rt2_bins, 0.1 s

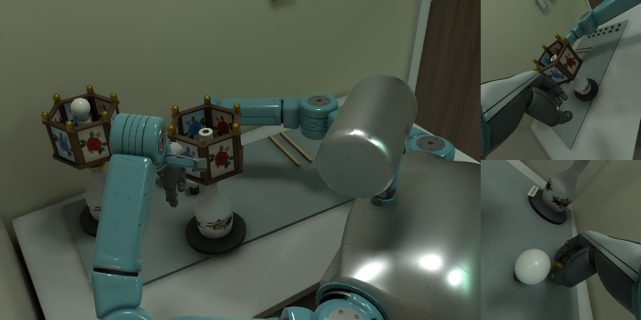R 762 -165 25, 0 0 -100, 81 59 0, 30, tips 15 24 125, 24 69 125, 6 69 125. L 499 140 312, 0 0 -100, -50 87 0, 24, tips 15 -27 124, 24 -66 125, 6 -66 125. Base. Camera 2 682 927, 43 -67 -60, -86 -51 -5

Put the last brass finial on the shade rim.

0 128 128 128 128 128 128 201 128 130 128 128 126 128 128 126 128 128 128 128 128 128 128 192 128 128 128 128 128 128 128 128 128 128 128 128
